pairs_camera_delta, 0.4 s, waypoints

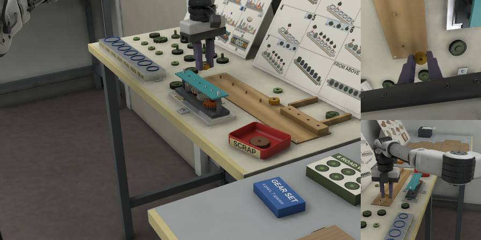R 63 -146 1365, 6 90 43, -84 28 -46, 23. Camera 508, -6 -90 -43

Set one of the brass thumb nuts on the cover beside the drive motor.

position x=-33 y=-37 z=-66 rotation rx=-2.1 ry=-32.2 rz=-15.2 grip=-9
